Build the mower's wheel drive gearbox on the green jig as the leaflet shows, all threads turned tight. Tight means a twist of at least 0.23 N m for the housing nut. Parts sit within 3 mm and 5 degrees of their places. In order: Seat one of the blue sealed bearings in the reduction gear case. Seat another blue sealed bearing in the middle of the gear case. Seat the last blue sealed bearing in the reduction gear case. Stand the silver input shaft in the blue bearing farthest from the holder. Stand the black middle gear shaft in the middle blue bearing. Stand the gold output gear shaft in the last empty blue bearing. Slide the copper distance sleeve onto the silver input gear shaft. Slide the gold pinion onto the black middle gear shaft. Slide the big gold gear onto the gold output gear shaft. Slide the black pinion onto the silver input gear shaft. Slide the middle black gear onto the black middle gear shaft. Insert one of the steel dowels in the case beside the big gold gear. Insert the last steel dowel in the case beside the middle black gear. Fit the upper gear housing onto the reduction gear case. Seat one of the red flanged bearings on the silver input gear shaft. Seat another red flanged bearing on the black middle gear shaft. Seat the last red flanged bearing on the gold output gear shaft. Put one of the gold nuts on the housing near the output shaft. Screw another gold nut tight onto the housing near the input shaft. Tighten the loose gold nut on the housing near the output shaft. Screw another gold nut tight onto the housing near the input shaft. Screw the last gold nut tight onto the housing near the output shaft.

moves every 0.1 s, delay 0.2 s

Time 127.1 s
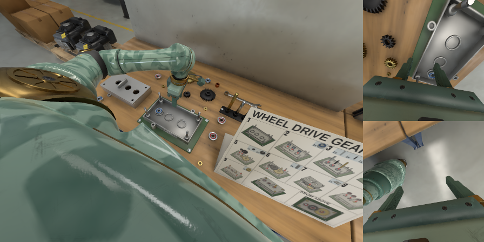C560 R608607160500600500576501435110e596481172 L500613344489599506453500412053e435566342 E540560

L552495540507534507500
L546501549508534506500e547513492
L538508556509533505500e537518487
L531514561510532503500e528517487
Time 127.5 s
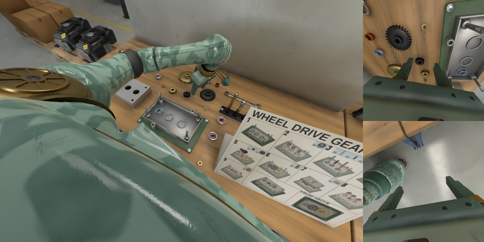C560 R608607160500600500576501435110e596481172 L522610360485596521417499444053e460568343 E540560

L526518562509530502500e522512489
L523518562509528501500e519502495
L520518555508523500500
L516517546507518499500
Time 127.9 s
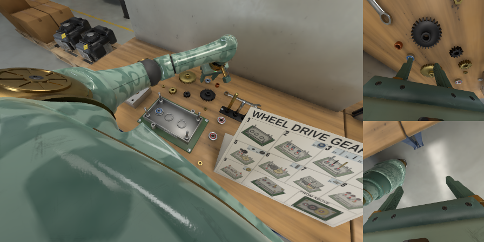C560 R608607160500600500576501435110e596481172 L534616382492593535402499480053e470572339 E540560

L509514530505511499500
L503512517504506499500
L499509508503503499500
hold
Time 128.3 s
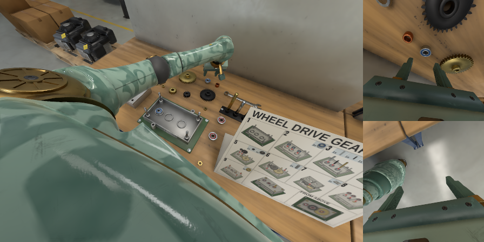C560 R608607160500600500576501435110e596481172 L541621397500591542400499502053e478569338 E540560

hold
L499500500
L499501500
L498505500
L498510500
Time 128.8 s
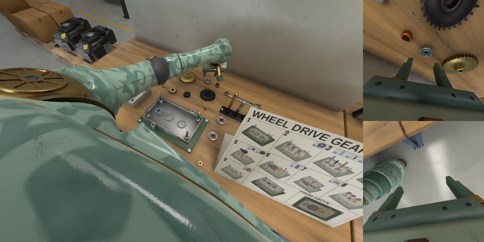C560 R608607160500600500576501435110e596481172 L540623399502590544400500504053e478570338 E540560

L498516500499500500500
L498520500
L499518500
L499512499
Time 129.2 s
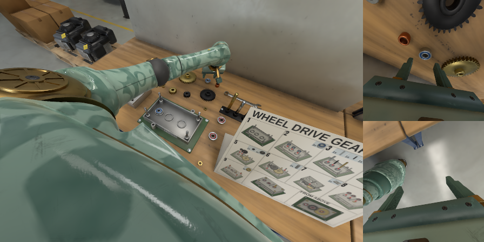C560 R608607160500600500576501435110e596481172 L540627399502590544400500504053e478571337 E540560

L500505499
L499502500
hold
hold
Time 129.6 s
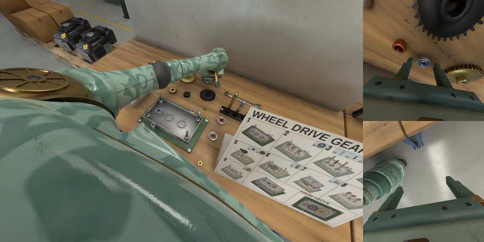C560 R608607160499600500576501435110e596481172 L539633399502590543400500504053e479573336 E540560

L500499500500500499460
L500499500500500499460
L500499500500500500460
L500499500500500500490
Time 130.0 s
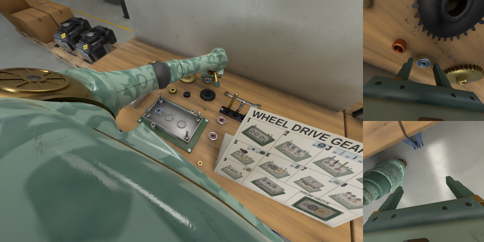C560 R608607160500600500576501435110e596481172 L539633399502590544400501504036e479573336 E540560

L500499499500500500490
L499500499500500500490
hold
hold
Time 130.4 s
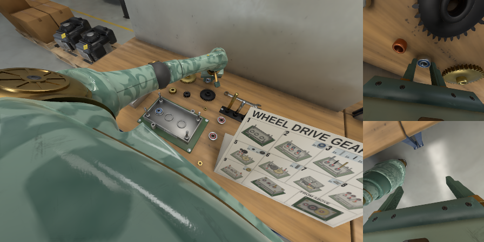C560 R608607160499600500576501435110e596481172 L540633399502590543400501504034e479573336 E540560

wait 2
L500493500
L498485499500498500500
L491475491500495500500
L482470480500491500500
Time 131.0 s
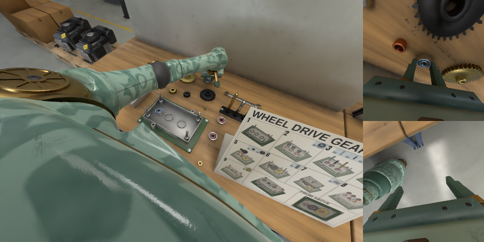C560 R608607160499600500576501435110e596481172 L539630399502590544400501503034e478572337 E540560

R499499499 L470472466500485500500
L461478455500480501500
L455486449500477501500e464513498
L454491448500476501500
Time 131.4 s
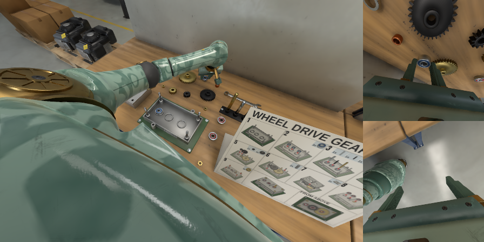C560 R608607160499600500576501435110e596481172 L531620388496590544401502488034e468574338 E540560

L454493447499475501500e468499502
L456493446499474500500e469476514
L455493445499474500500e471453523
L453495445498474501500e477446522
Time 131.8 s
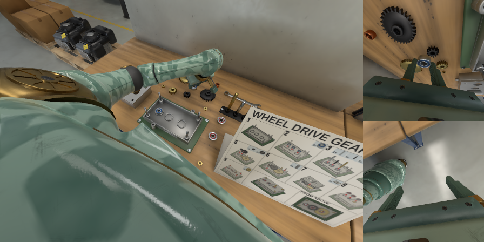C560 R608607160499600500576501435110e596481172 L510616364480590540413503451034e450575340 E540560

L451497444498475501500e481456514
L453500446498477501500e483473506
L460507452498481501500e486489501
L469513462499485501500e490500498
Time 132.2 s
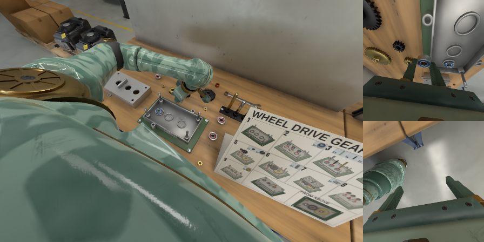C560 R608607160499600500576501435110e596481172 L493614344470590531431502427034e442560346 E540560

L481516476499490501500
L491515488499494501500
L497509496
hold
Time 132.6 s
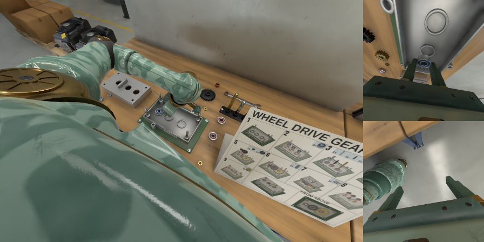C560 R608607160500600500576501435110e596481172 L482620331464590524446501416034e437558345 E540560

hold
L500507499505499496500
L500513499509499494500
L499512499508499494500
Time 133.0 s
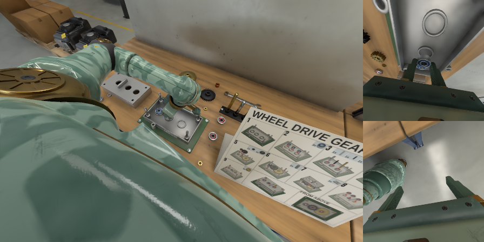C560 R608607160500600500576501435110e596481172 L482621330463590524447501415034e437560345 E540560

L499507499505500496500
L499504498
L498502497500500500500
L499501498497500502500
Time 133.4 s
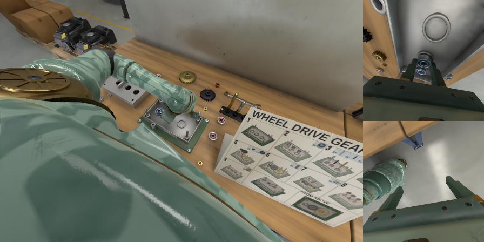C560 R608607160500600500576501435110e596481172 L482626330470589533449513415034e435563343 E540560

L500501498494500504500
L500502499492500505500
L500502500492500505500
L500501500494500503500
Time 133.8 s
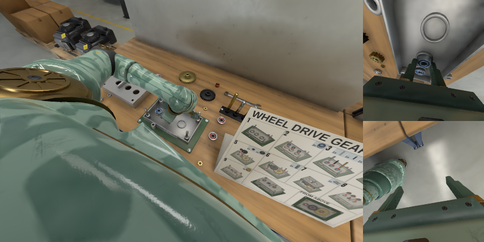C560 R608607160500600500576501435110e596481172 L481627330465590527448506415034e436564343 E540560

hold
L500500499
hold
hold
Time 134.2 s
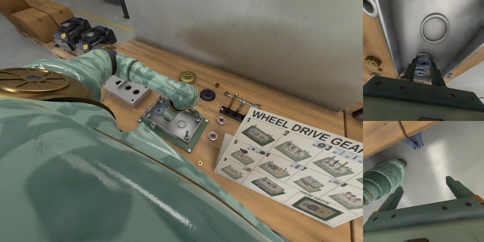C560 R608607160500600500576501435110e596481172 L482627330463590523448500414034e437563343 E540560

L500502499
L500503500
L500503500
hold
hold
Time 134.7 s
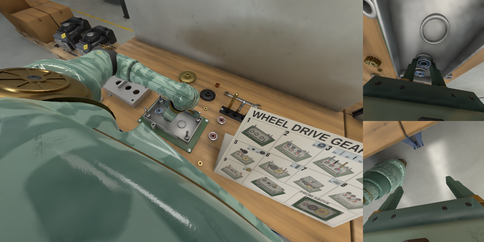C560 R608607160500600500576501435110e596481172 L482628330463590523448500415034e437564343 E540560

L500502500500500499510
hold
hold
hold
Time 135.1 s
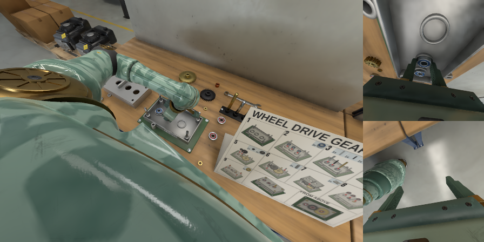C560 R608607160500600500576501435110e596481172 L482628330463590522448500415043e437564343 E540560

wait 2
L499496499
L498487499
L495472503500500499500
L489461507499500498500
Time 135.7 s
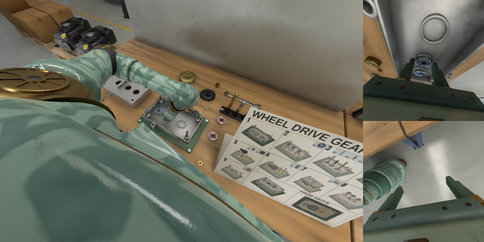C560 R608607160500600500576501435110e596481172 L482627330463590522448500415044e437564343 E540560

L475458516498500496500
L460461524497500495509
L449471529496500495500
L445481532496500495500
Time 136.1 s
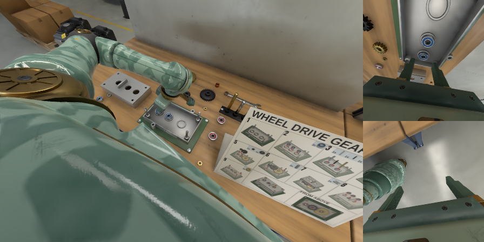C560 R608607160499600500576501435110e596481172 L475611334468592520448501415044e428553344 E540560

L443489533496500494500
L442494532496500494500
L440499528496501493500
L439504524495501493500e468473454
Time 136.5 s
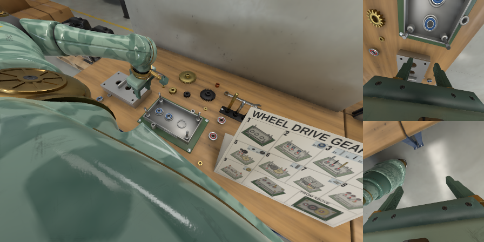C560 R608607160499600500576501435110e596481172 L452604348476596515448500415053e399539329 E540560

L437509519495501493500e475483458
L438515515496501493500
L438520510496501493500
L439523507496501493500
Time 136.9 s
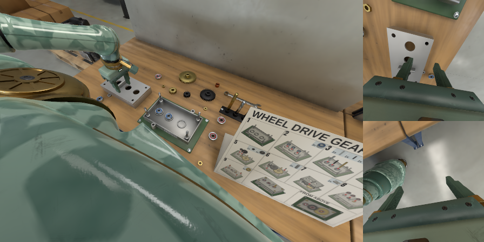C560 R608607160500600500576501435110e596481172 L427607357486599508448500415053e385527311 E540560

L440524505496500494500e493504484
L441525505497500494500
L447524504498501495500
L456521503498501497500
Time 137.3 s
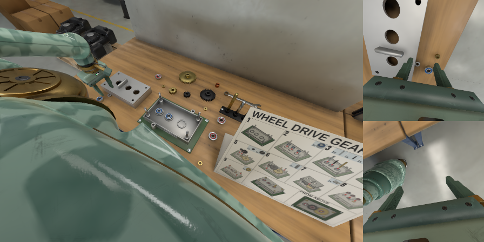C560 R608607160499600500576501435110e596481172 L401616360496600503448500415053e381526301 E540560

L473517502499501498500
L487514501
L495508500
hold
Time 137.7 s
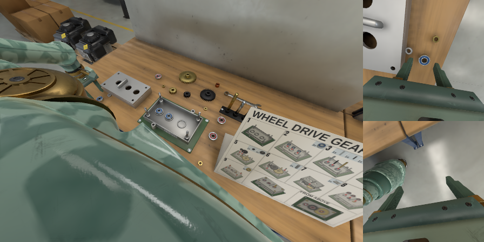C560 R608607160500600500576501435110e596481172 L385625361501600500447501415053e380530302 E540560

hold
hold
L500503500
L500507499
L500512499
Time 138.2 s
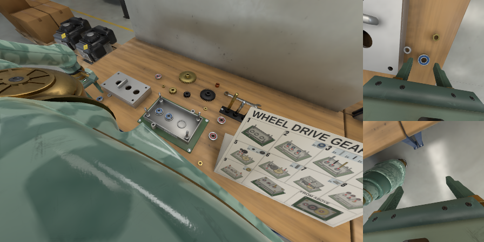C560 R608607160500600500576501435110e596481172 L384626362501600501447501415053e381530302 E540560

L500515499
L500513500
L500509500
L500504499
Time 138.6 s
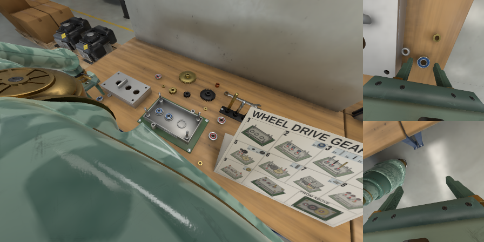C560 R608607160500600500576501435110e596481172 L384631361500600501447501415053e381532304 E540560

hold
hold
L500500500
L500500500500500500460
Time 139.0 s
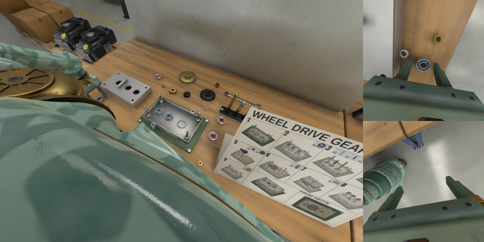C560 R608607160500600500576501435110e596481172 L384633361500600501447501415053e382532306 E540560

L500500500500500500460
L500500500500500500460
L500500500500500500490
L500500500500500500490
L500500500500500500490
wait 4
L500494500e498500495
L502486500e496499491
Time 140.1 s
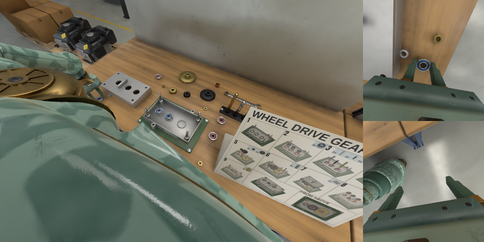C560 R608607160500600500576501435110e596481172 L384633361500600501447501415033e382532306 E540560

L510475498
L521467496
L537466494
L552470492
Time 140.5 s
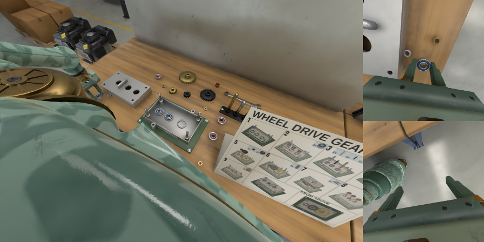C560 R608607160500600500576501435110e596481172 L387626361500600501447501415033e381531302 E540560

L561476491499500500500
L564480491
L565483490e506502515
L565485489
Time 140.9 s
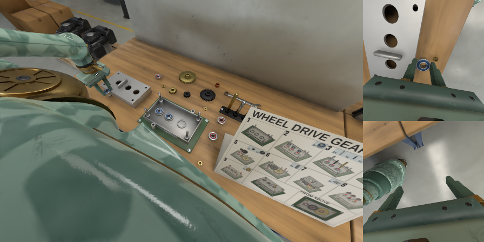C560 R608607160500600500576501435110e596481172 L408614358500600501447501415033e380525300 E540560

L565487487500499500500
L564491484
L564496480
L563500477
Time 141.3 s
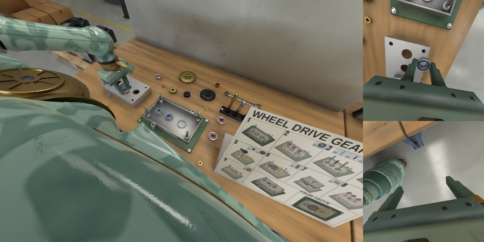C560 R608606160500600500576501435110e596481172 L435608353500600501448500415033e384526308 E540560

L561504473
L559508470
L557511468
L556513467e544532536
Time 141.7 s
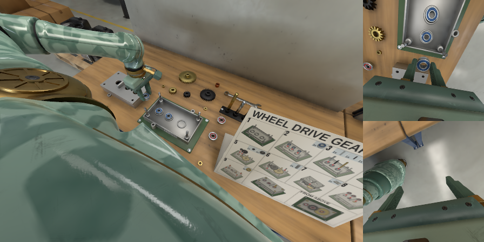C560 R608606160500600500576501435110e596481172 L461609343500600500447500415033e393534323 E540560

L556514466e553531535
L555513468e558530530
L549513471
L540512475499499499500
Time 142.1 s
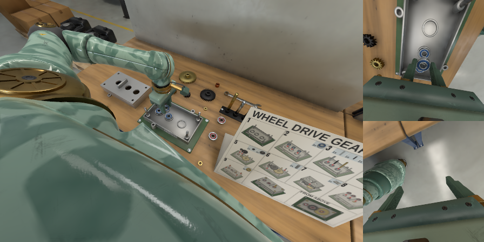C560 R608607160500600500576501435110e596481172 L487616327499600500447499415033e418550341 E540560

L525512483
L513511491
L504507497
hold
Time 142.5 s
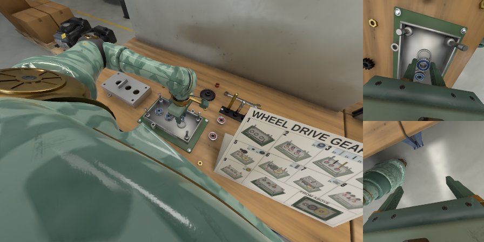C560 R608607160499600500576501435110e596481172 L499621320500600499448499415033e431557344 E540560

L500500500
hold
L500501500501500500500
L499506501506500497500
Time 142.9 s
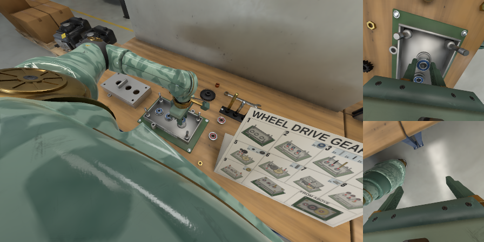C560 R608607160500600500576501435110e596481172 L500622320500600499448499415033e432559344 E540560

L499512500510500494500
L500512499509500494500
L500507499505500496500
L499503498
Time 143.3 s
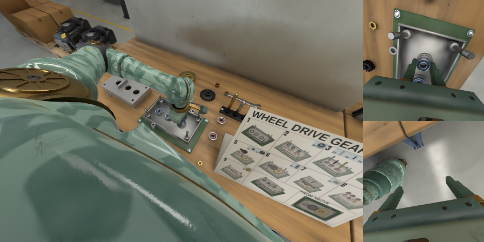C560 R608607160500600500576501435110e596481172 L499626320505600508448509415033e432561343 E540560

L498502497500500501500
L498501498497500503500
L499501499494500504500
L500502500492500504500
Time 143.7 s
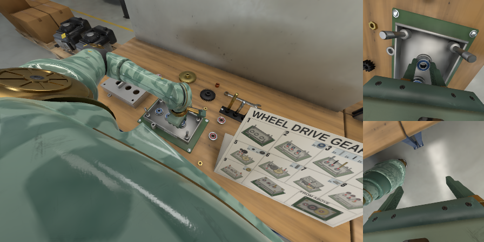C560 R608607160500600500576501435110e596481172 L499627319505599509448511415033e431562343 E540560

L500503500493500504500
L500501500495500503500
hold
hold
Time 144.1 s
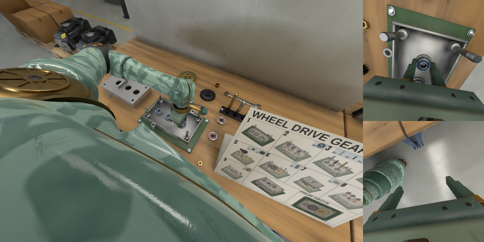C560 R608607160500600500576501435110e596481172 L499628319500600500448500415033e432562343 E540560

hold
hold
L500502500
L500504500
hold
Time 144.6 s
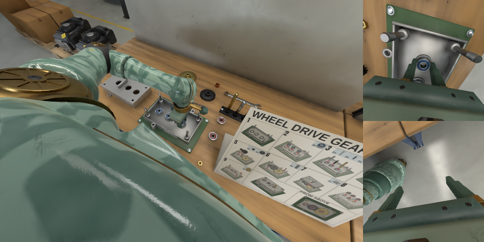C560 R608607160500600500576501435110e596481172 L499628319500600499448499415033e433562343 E540560

L500501500
hold
hold
L500501500500500500511
hold
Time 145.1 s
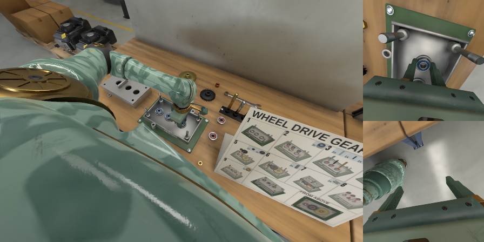C560 R608607160500600500576501435110e596481172 L499629319500600499448499415033e433562343 E540560

hold
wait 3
L500494500
L500486500
L503472501
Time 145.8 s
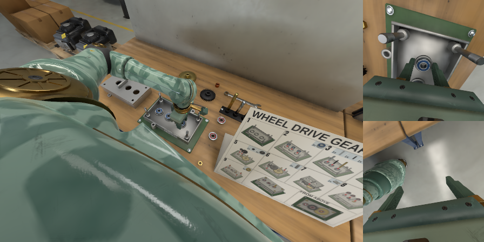C560 R608607160500600500576501435110e596481172 L499629319500600500448499415044e433562343 E540560

L507461502
L518452504500501500500
R500500500 L530449506500501500488
L543453509
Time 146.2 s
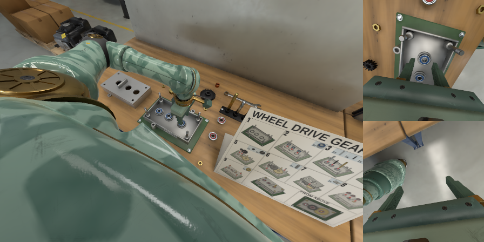C560 R608607160500600500576501435110e596481172 L502616320500600499448500415044e434557345 E540560

L551460511
L556469511
L559476512501501500500
L562487512
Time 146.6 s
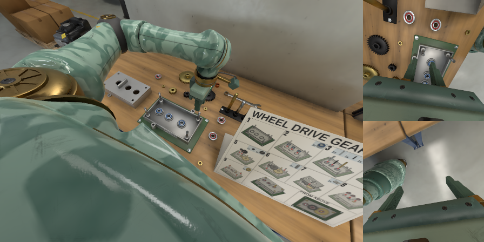C560 R608607160500600500576501435110e596481172 L520598324500600499448499415032e450547349 E540560

L564496513
L564506513
L562513513
L554517511
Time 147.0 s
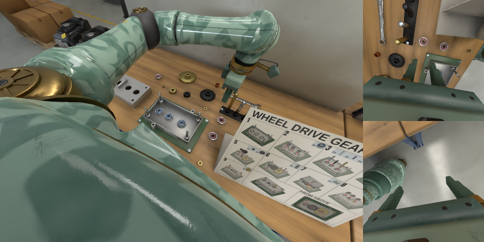C560 R608607160500600500576501435110e596481172 L546593329499600500447499415032e474543347 E540560

L544517509
L528516506
L513515504
L504510502
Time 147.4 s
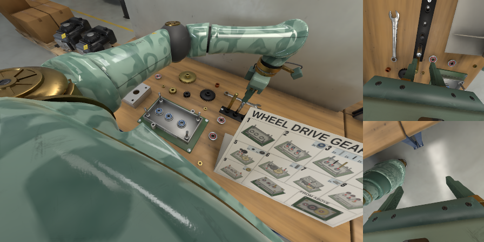C560 R608607160500600500576501435110e596481172 L567599333499600500447499415032e494546337 E540560

hold
hold
L499500500500500500500
hold
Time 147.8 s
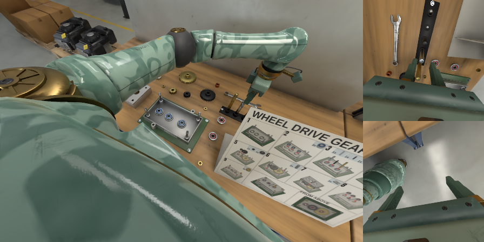C560 R608607160500600500576501435110e596481172 L569602334500600500447500415032e498549335 E540560

hold
L500505503
L500512505
L500520504
L500525502
L500522500
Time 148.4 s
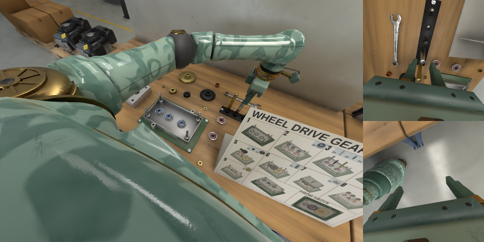C560 R608607160500600500576501435110e596481172 L569605335500600500447500415032e497550334 E540560

L500514500500500499500
L500507500
hold
hold
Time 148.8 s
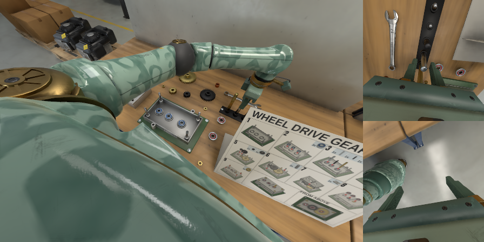C560 R608607160499600500576501435110e596481172 L569613336500600500447500415032e497555333 E540560

L500499499500500500468
hold
hold
hold
